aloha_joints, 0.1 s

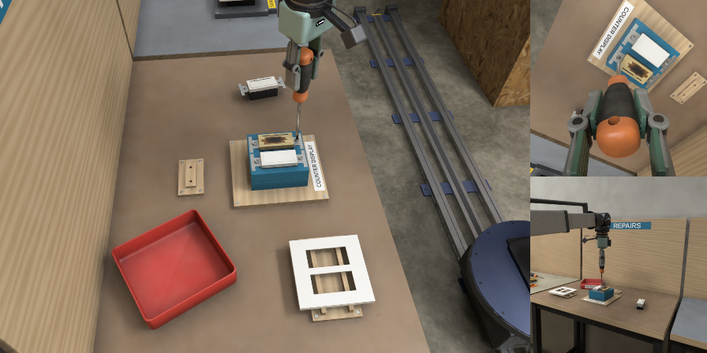R joints 2 99 159 158 0 -98 -130, 818 -31 222, 1 -1 -100, 80 61 0, 32. Torso joints 701. Base. Camera 944 572 700, -7 -63 -77, -99 11 0
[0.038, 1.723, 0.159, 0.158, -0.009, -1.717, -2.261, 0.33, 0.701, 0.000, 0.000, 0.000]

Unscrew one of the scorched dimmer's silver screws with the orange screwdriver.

[0.039, 1.730, 0.159, 0.158, -0.008, -1.723, -2.341, 0.00, 0.701, 0.000, 0.000, 0.000]
